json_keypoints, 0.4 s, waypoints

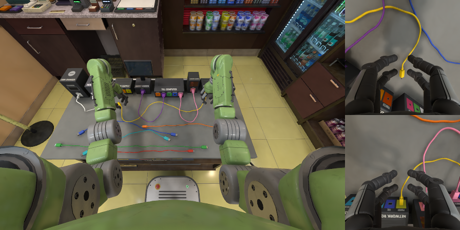R 589 -221 68, -2 0 -100, -5 100 0, 21, tips 18 -18 147, 18 19 147, -18 19 147, -18 -18 147. L 569 322 56, -5 -4 -100, -68 73 0, 21, tips 19 18 147, 18 -18 147, -18 -19 147, -18 19 147. Base. Head 0 58. Camera 104 0 675, 53 0 -85, 0 -100 0
{"right": {"points": [591.4, -221.0, 187.6, 590.4, -241.6, 67.6, 588.4, -200.7, 67.6], "thumb": [18.4, -18.3, 146.8], "index": [18.4, 18.7, 146.5], "middle": [-18.4, 19.0, 146.6], "ring": [-18.4, -18.4, 146.6]}, "left": {"points": [574.9, 327.0, 175.3, 554.9, 336.9, 55.6, 582.6, 307.1, 55.4], "thumb": [18.6, 18.2, 146.8], "index": [18.4, -18.5, 146.6], "middle": [-18.4, -18.7, 146.5], "ring": [-18.4, 18.7, 146.6]}, "base": [0.0, 0.0, 0.000], "head": [0.000, 1.012]}

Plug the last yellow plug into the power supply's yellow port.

{"right": {"points": [591.3, -221.0, 187.6, 590.3, -241.8, 67.7, 588.3, -200.8, 67.6], "thumb": [18.4, -18.4, 146.8], "index": [18.4, 18.5, 146.5], "middle": [-18.4, 19.5, 146.9], "ring": [-18.4, -18.3, 146.6]}, "left": {"points": [594.8, 333.1, 176.2, 576.5, 341.7, 56.2, 609.5, 318.6, 56.2], "thumb": [18.6, 18.6, 146.4], "index": [18.4, -18.3, 146.5], "middle": [-18.4, -19.0, 147.0], "ring": [-18.4, 19.1, 146.7]}, "head": [-0.003, 1.011]}
